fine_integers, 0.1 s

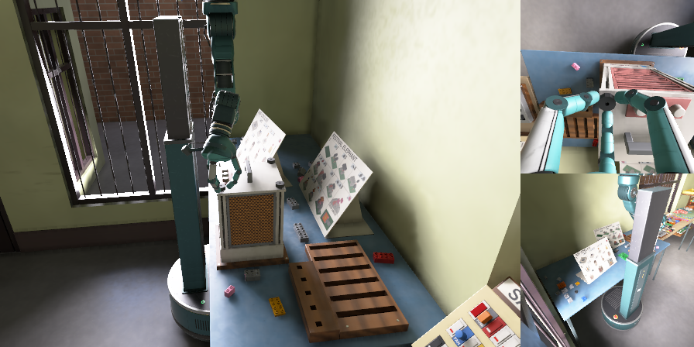R 38 -530 1060, 0 1 -100, 47 88 1, 29, tips 0 -23 151, 19 11 151, -20 11 152. Base. Camera 28 -1479 1565, 12 89 -44, 99 -14 -1
3791,-53019,105998,-7530,-30485,-98,2861,0,-2293,15147,1902,1098,15114,-1986,1146,15155,0,0,0

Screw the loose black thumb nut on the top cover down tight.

3713,-52984,105984,-3898,-31189,87,3123,0,-2379,15148,2109,1144,15187,-2067,1236,15155,0,0,3
